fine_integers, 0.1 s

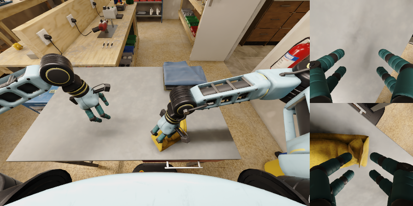R 272 -35 203, -14 20 -97, -55 80 25, 30, tips 19 -24 129, 19 22 129, -19 22 129, -19 -22 130. L 357 229 266, 0 -14 -99, -94 -34 5, 58, tips 19 37 131, 19 -37 131, -19 -37 131, -19 38 131. Base. Head 0 55. Camera 125 0 660, 57 0 -82, 0 -100 0
27153,-3501,20305,9002,-29092,-3617,2977,1873,-2354,12944,1857,2243,12922,-1857,2241,12947,-1857,-2171,12951,35653,22863,26583,24802,-17321,1224,5839,1896,3748,13139,1857,-3711,13091,-1857,-3728,13143,-1857,3758,13112,0,0,0,-15,9585

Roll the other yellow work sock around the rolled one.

26066,-2005,20250,9023,-29586,-2143,3959,1873,-2831,13097,1857,2820,13110,-1857,2825,13146,-1857,-2778,13127,35660,22872,26605,24791,-17310,1235,5829,1896,3801,13088,1857,-3775,13091,-1857,-3787,13083,-1857,3797,13095,-5,-17,-2,-9,9584
